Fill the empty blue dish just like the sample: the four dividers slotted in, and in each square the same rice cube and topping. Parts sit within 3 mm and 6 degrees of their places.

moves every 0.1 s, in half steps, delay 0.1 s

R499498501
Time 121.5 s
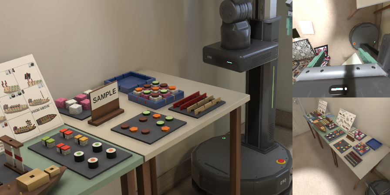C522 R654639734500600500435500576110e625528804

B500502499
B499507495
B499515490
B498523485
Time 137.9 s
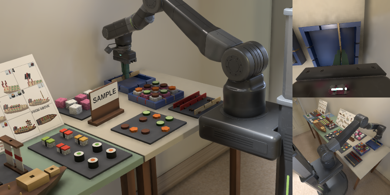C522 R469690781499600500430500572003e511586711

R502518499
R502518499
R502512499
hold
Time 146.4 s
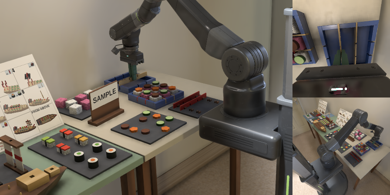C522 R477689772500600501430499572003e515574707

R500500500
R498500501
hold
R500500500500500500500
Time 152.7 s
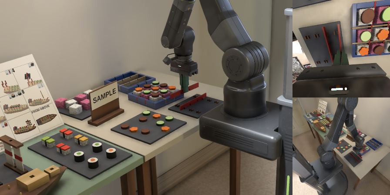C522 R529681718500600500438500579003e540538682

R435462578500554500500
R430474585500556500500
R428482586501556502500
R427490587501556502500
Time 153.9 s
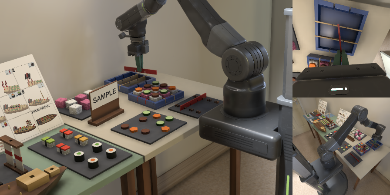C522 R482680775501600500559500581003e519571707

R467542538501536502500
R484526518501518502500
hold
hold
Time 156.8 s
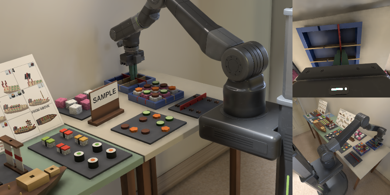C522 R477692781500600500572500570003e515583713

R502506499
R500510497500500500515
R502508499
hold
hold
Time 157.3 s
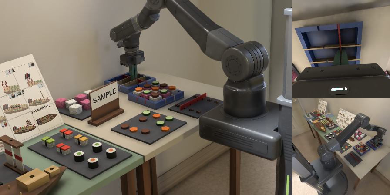C522 R477693781500600500572500570013e515584713

R499498498
hold
hold
hold
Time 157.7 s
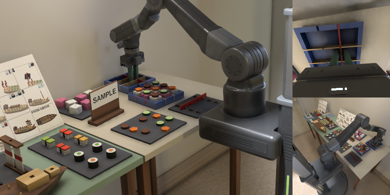C522 R477694781500600500572500570018e515584713

R502470499
R505446493500504500503
R527444470500518500500
R549458443500534500500
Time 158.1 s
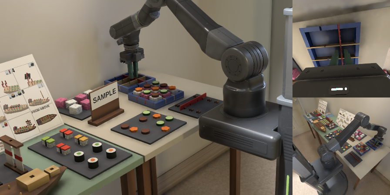C522 R478686780500600500574500567018e517576710

R565464422500546500500
R575470412500552500500
R578478409500554500500
R578484409499554498500
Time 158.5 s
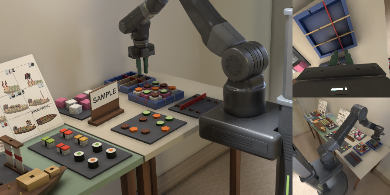C522 R493679763499600500593500537021e526557699

R579490408499554498500
R579494408499552498500
R579498408499552498500
R579502408500554500500
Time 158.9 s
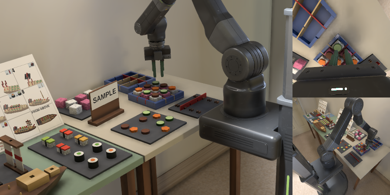C522 R510678742500600500600500497021e535544689

R579506408500554500500
R578512409500552500500
R576518410499552498500
R575522412497552500500
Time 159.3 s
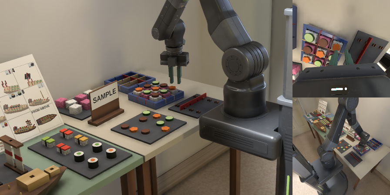C522 R528680722500600501590500457021e541538682

R563524426498544501500
R548524445500534500500
R525516471499518498500
R508504491499506498500
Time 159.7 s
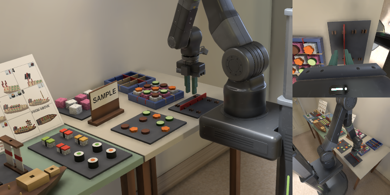C522 R540685708500600500573500432021e541538682

R502500499
hold
hold
hold
R502522499
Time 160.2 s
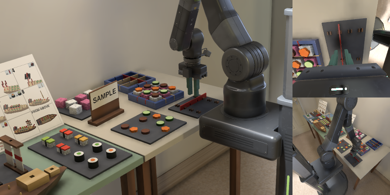C522 R540685708500600500573500431021e541538682

R503544500
R501540502
R500526500
R500512497
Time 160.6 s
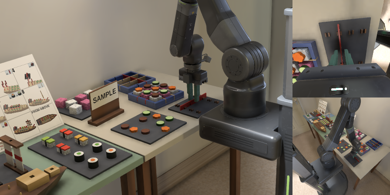C522 R540693708500600499573499431021e535544689

hold
R502498499
R502498499501500502479
hold
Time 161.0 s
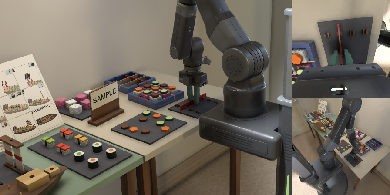C522 R540694708500600500573500431021e535545690

hold
hold
hold
hold
R502472499
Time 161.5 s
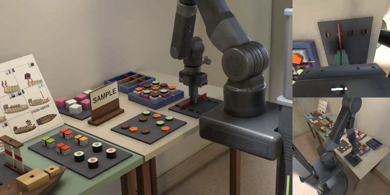C522 R540694708500600500573500431003e535545690

R497446503500496500500
R477436519500482500500
R454440541500464500500
R429450562500454500500
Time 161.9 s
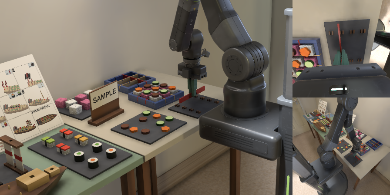C522 R537683711499600500579500439003e542536680

R414462575500448500500
R409476581500446500500
R409484581500448500500
R409490581500448500500
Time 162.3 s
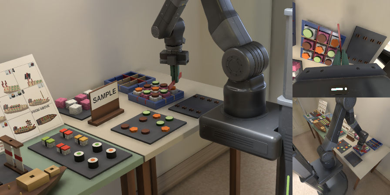C522 R518676728500600499597500474003e537540683

R407494583501446502500
R406498581501446502500
R408502580501448502500
R409510581501448502500
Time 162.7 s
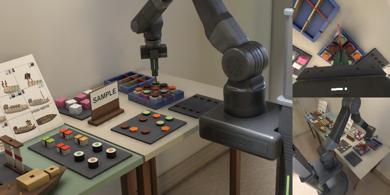C522 R497675746500600499599500515003e527551692

R409516581501446502500
R409524578501446502500
R414532575501448502500
R434542558501456502500
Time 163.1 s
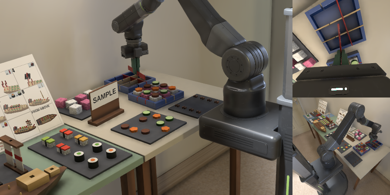C522 R477679764500600499584500554003e516569702

R457544539501468502500
R480528519501482502500
hold
hold
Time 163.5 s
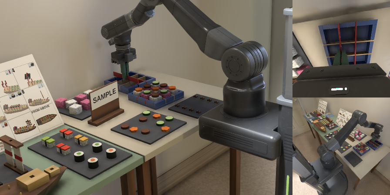C522 R468687772500600499571500570003e511578706

hold
R503506500
R503512500
R502508499
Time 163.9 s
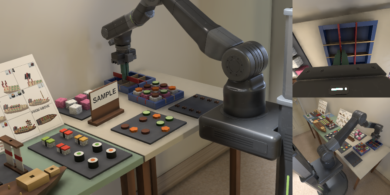C522 R469688772500600500572500570003e511579707

R500502497
R499500496
R499500496
hold
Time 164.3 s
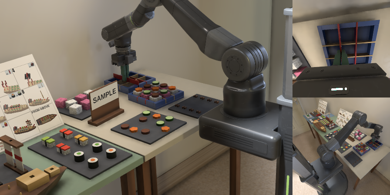C522 R468689772500600500572500570003e511579707

R502500499
R504500502
R504500502
R503502500
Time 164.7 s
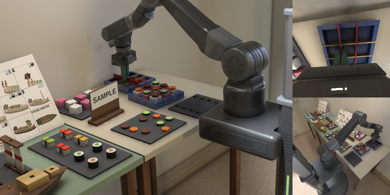C522 R468689772500600499572501570003e511580707

R502504499
R500502497
hold
hold
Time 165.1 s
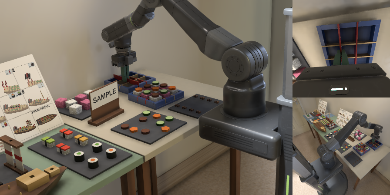C522 R468690772500600500572500570003e511580707

hold
R502502499
R500508500
R500510500
R502508499
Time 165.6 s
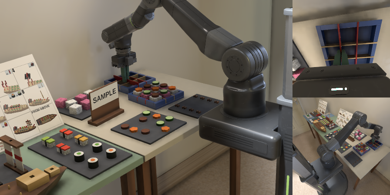C522 R468691772500600499572500570003e510581707

hold
R502500499
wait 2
R500504497
R500510497500500500515
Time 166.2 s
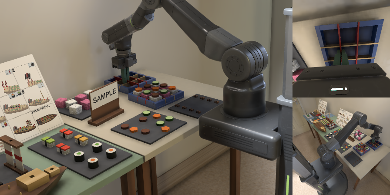C522 R468692772500600500572500570003e510582708

hold
R502502499
hold
hold
hold
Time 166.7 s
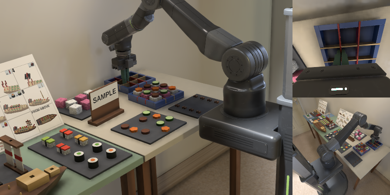C522 R468693772500600500572501570003e510582708

hold
hold
hold
hold
R502470499
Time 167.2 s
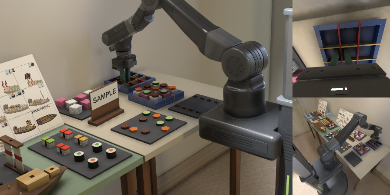C522 R468694772500600499572501570018e510582708

R498444494500500500528
R481438474503498500500
R463446450502496499500
R451446432500496500500
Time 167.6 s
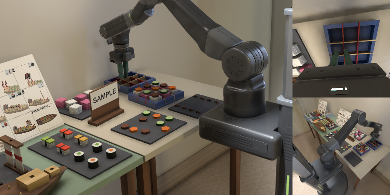C522 R464682766500600500571500571018e510575702

R446446426500496500500
R442452421500496500500
R441462419498496501500
R448482431498496501500
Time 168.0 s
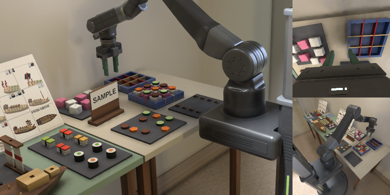C522 R451672750500600500568500573046e507567690

R461500447500496500500
R480504470
R495500488
hold
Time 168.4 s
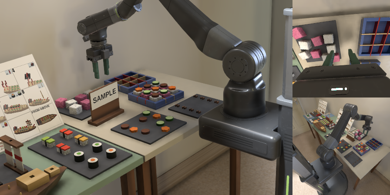C522 R445672742500600500567500574046e504567686

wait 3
R503498500
hold
R503498500
hold
hold
R491514476
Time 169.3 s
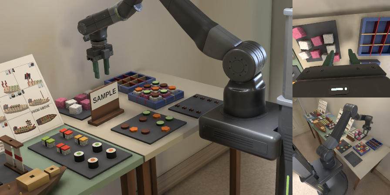C522 R446672742500600500567500574046e504567686

R480530454
R477536444
R479532450
R487520469
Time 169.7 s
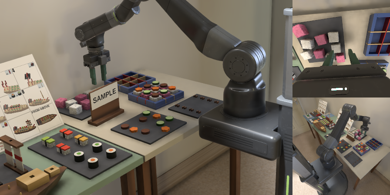C522 R441678733500600500567500574046e500569681

hold
hold
hold
R502522499500502500500
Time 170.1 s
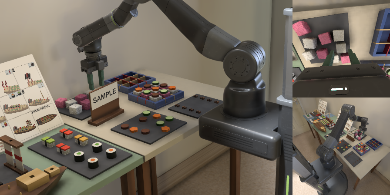C522 R440680731500600500567500574046e499570681

R502544499
R502542499
R503526500
R503512500
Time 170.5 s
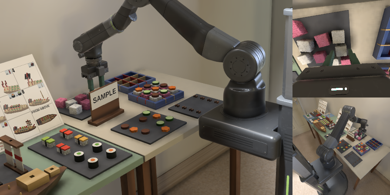C522 R440688731500600500568500573046e497574682

hold
hold
R502498499500500500489
hold
hold
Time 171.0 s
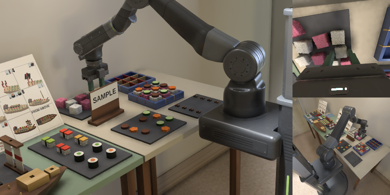C522 R440689731500600500568500573046e497574682

hold
hold
hold
R503458500498500501497
R508422504
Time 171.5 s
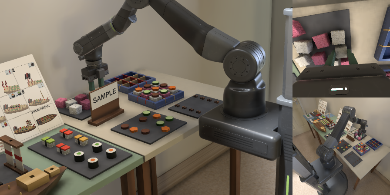C522 R440688731500600500568500573038e498573682

R532428523500502500500
R558458548
R578478568500504500500
R586488574500504500500
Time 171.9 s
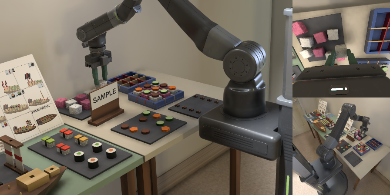C522 R449675738500600500569500573038e506565686

R588500575500504500500
R587508573500504500500
R574516561
R553520545502502499500
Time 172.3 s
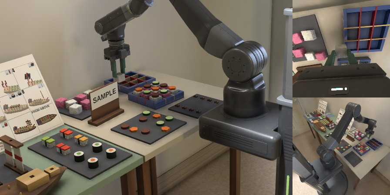C522 R468676754499600499571501570038e514564695

R529512523502502499500
hold
hold
hold
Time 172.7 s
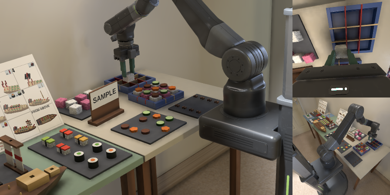C522 R473679759500600500572500570038e515564698

hold
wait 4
R500518497
R500536497
R502540499
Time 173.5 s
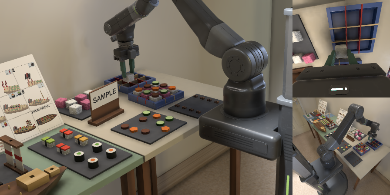C522 R473682759500600500572500570038e514567699

R502532499
R502522499
R502514499500500500503
hold
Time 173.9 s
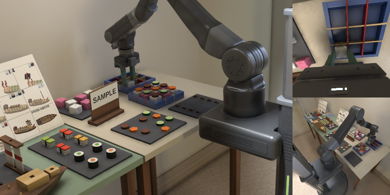C522 R473688759500600500572500570038e512570700

hold
hold
hold
hold
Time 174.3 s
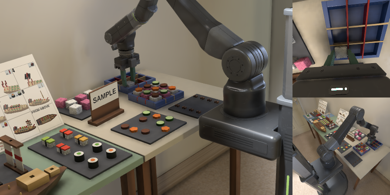C522 R473689759500600500572500570041e512570700

R500478497
R497458497500504500506
R478458487500526500500
R457470476500548500500
R440476469500564500500
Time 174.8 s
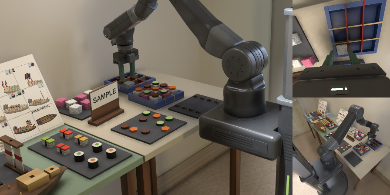C522 R469682757500600500581500559047e512567696

R433480467500572500500
R431484464500574500500
R430488462500574500500
R430492462501574502500
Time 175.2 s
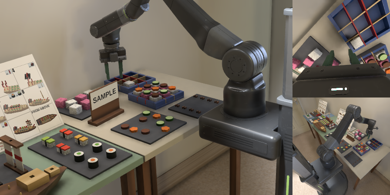C522 R454678750501600500600500509047e505570691

R429496465501574502500
R431502464498574501500
R432508466498572501500
R444512471500562500500
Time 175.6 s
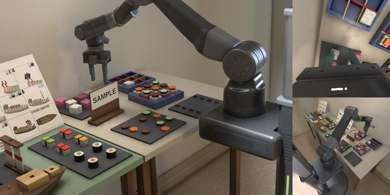C522 R438678742500600500589500454047e498576686

R459512479501548502500
R478506487501526502500
R496500495
hold
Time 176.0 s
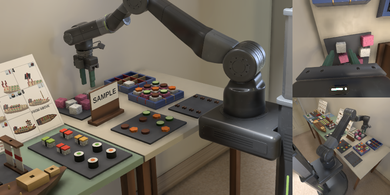C522 R430680738500600500572500430047e494580685

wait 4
R503498500
hold
hold
hold
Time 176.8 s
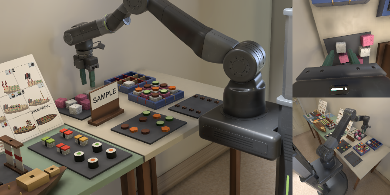C522 R430680738500600500572500430047e494580685

R503522500
R500544500
R500544500
R502526499
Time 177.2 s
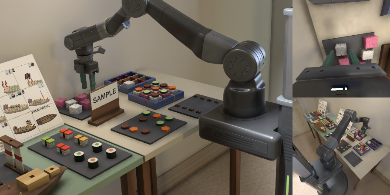C522 R430687738500600500572500430047e493584686

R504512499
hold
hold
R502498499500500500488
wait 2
